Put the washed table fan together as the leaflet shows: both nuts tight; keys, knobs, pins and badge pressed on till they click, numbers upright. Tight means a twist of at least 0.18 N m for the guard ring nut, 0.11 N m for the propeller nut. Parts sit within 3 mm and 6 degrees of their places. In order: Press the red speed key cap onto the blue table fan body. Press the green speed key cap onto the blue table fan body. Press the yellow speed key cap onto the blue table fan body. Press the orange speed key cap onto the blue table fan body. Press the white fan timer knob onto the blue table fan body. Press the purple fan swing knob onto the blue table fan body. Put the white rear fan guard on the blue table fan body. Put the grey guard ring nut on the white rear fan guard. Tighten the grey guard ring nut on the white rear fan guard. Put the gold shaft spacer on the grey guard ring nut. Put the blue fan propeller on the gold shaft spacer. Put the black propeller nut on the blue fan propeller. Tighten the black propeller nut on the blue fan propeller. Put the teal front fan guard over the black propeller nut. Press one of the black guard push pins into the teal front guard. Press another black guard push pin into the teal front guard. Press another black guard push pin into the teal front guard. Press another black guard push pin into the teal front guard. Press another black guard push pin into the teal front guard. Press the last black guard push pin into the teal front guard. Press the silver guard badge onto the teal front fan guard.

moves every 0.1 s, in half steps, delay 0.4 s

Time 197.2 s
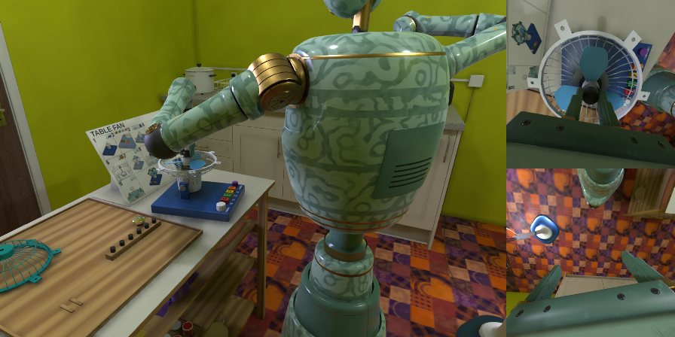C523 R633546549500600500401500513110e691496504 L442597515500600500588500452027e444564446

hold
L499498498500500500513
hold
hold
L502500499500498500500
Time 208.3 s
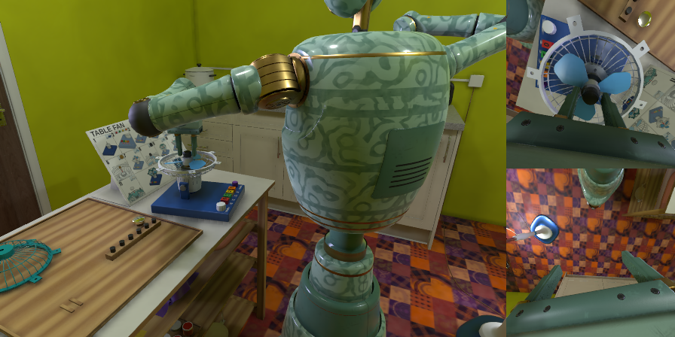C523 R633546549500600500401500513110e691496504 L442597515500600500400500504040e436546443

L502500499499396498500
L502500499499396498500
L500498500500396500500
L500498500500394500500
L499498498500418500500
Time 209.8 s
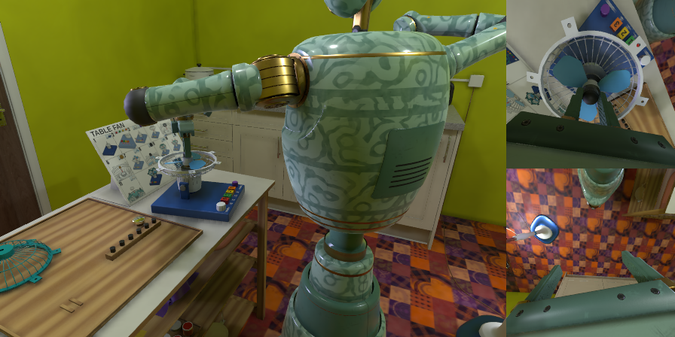C523 R633546549500600500401500513110e691496504 L442597515500600500532500405027e435539443

L500500500500594500500
L500500500500604500500
L500500500500604500500
L500500500500604500500
L500500500502606499500
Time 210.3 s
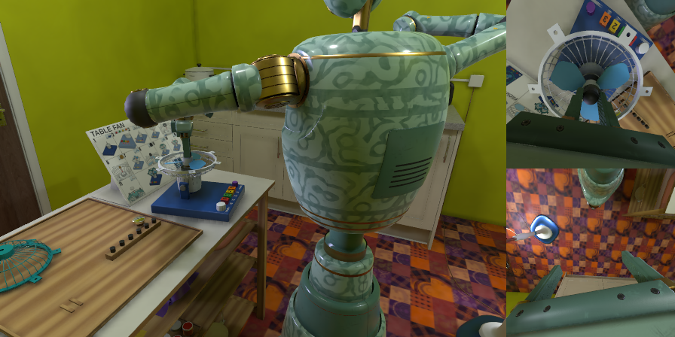C523 R633546549500600500401500513110e691496504 L442597515500600500492500400027e435541443

L500500500502606499500
L500500500502604499500
L500500500502604499500
L500500500502604499500
L500498500502606499500
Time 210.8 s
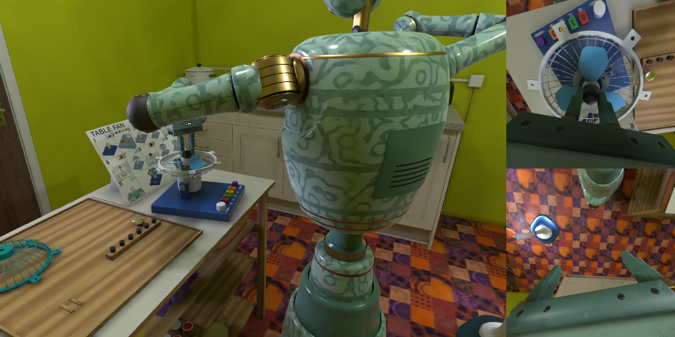C523 R633546549500600500401500513110e691496504 L442597515500600500418500442027e436543443

L500498500502606499500
L500498500502604499500e506518499
L500498500502604499500
L500498500502604499500
L500498500501604502500
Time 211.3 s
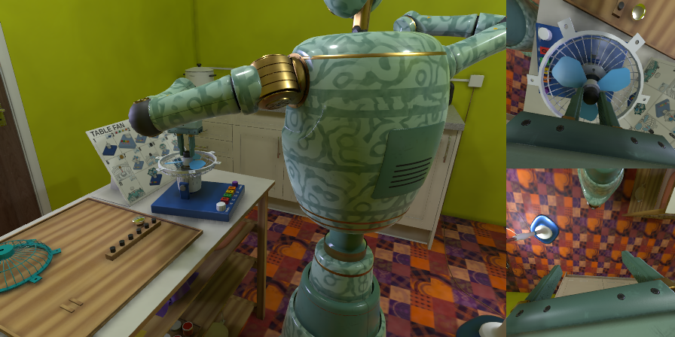C523 R633546549500600500401500513110e691496504 L442597514500600500410500543027e437547443

L500498500501604502500
L500498500503606501500
L500498500502606499500e507520501
L500498500502604499500
L500498500503604501500
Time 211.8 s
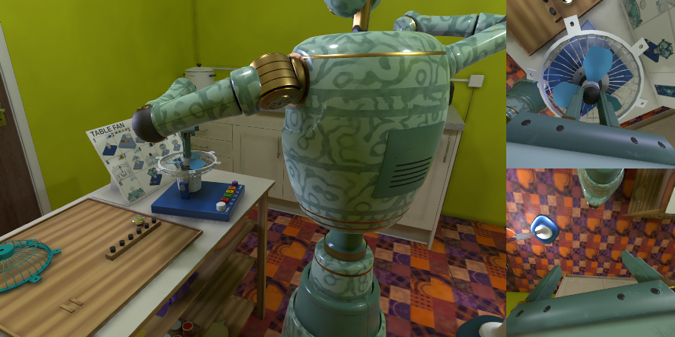C523 R633546549500600500401500513110e691496504 L442597514500600499484501599027e438551443

L500498500503606501500
L500498500503606501500
L500498500502604499500e510522502
L500498500502604499500
L500498500502604499500
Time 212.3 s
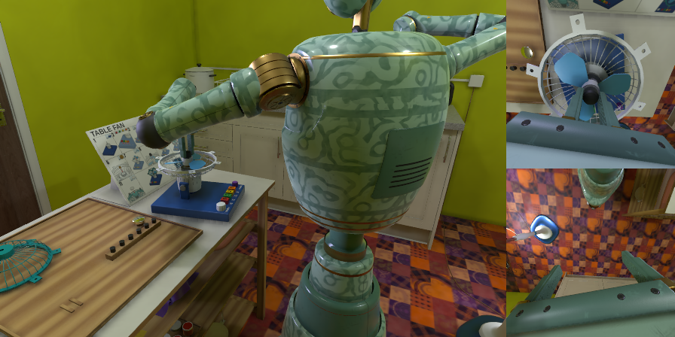C523 R633546549500600500401500513110e691496504 L442597514500600499572501569027e440555444

L500498500502604499500
L499498498502604499500e513524504
L499498498502606499500
L499498498502582499500
L500498500500540500500
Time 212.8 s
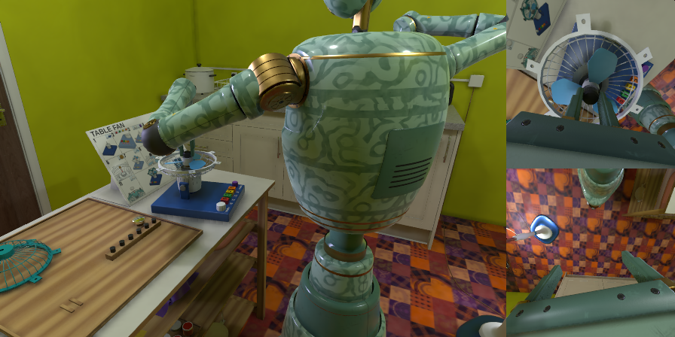C523 R633546549500600500401500513110e691496504 L442597515500600499598500480027e442560445

hold
hold
L499498498500500500500
hold
hold
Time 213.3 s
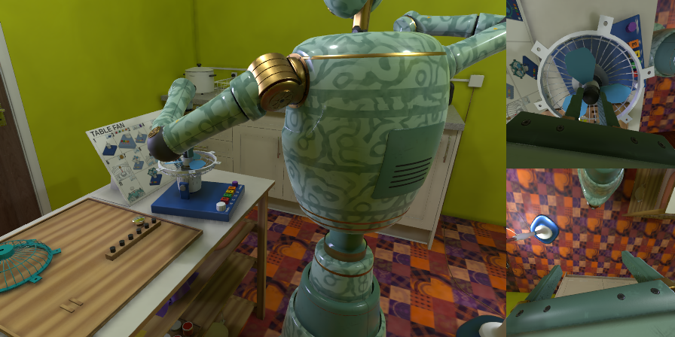C523 R633546549500600500401500513110e691496504 L442597515500600500572500430027e445564446

L499498498500500500513
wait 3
L500500500500476500500
L500500500500436500500
L502500499500406500500e491484496
L502498499500396500500
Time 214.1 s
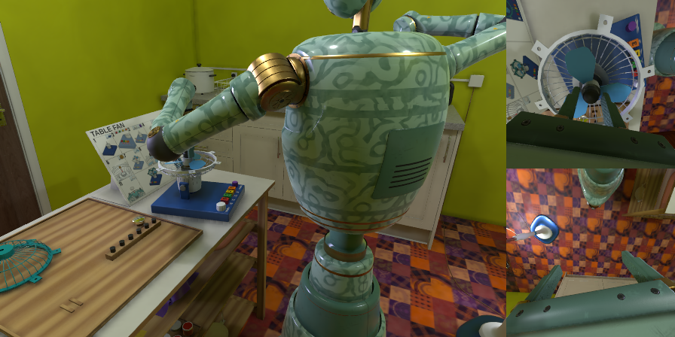C523 R633546549500600500401500513110e691496504 L442597514500600500572500430040e444564445

L500498500500396500500
L500500500500396500500
L500500500499394498500
L499498498499394498500e492484497
L500498500500394500500
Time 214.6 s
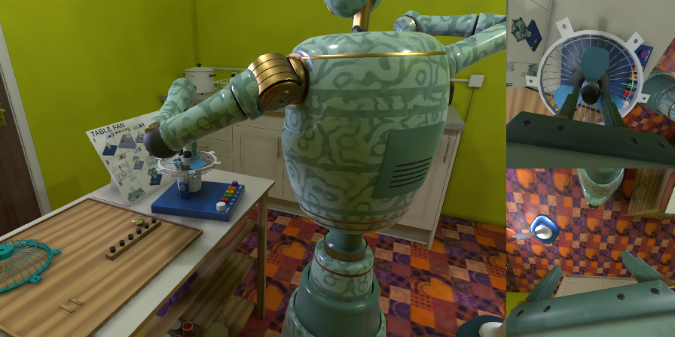C523 R633546549500600500401500513110e691496504 L442597514500600500598500483040e443560444

L502500499500396500500
L502500499500396500500
L500498500499396498500
L499498498499394498500
L499498498498394501500
